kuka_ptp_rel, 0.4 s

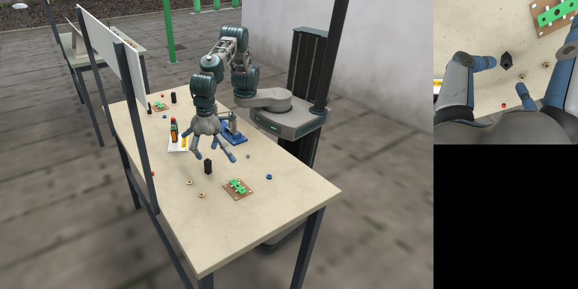R joints 32 -61 29 83 0 69 17, 582 129 113, -1 0 -100, 98 22 -1, 58, tips 0 -36 157, 124 0 138, 0 42 158, -124 0 138. Torso joints 575. Base. Camera 1042 828 732, -48 -66 -58, -80 60 -2

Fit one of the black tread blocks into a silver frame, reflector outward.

PTP_REL {A1 -0.31, A2 0.39, A3 0.81, A4 -0.36, A5 0.02, A6 -0.43, A7 -0.10}
GRIP(34.2)
SET_thumb({thumb_x 0.0, thumb_y 3.5, thumb_z -1.5})
SET_index({index_x -1.1, index_y 0.0, index_z -0.1})
SET_middle({middle_x 0.0, middle_y -7.8, middle_z -2.0})
SET_ring({ring_x 0.3, ring_y 0.0, ring_z 1.2})
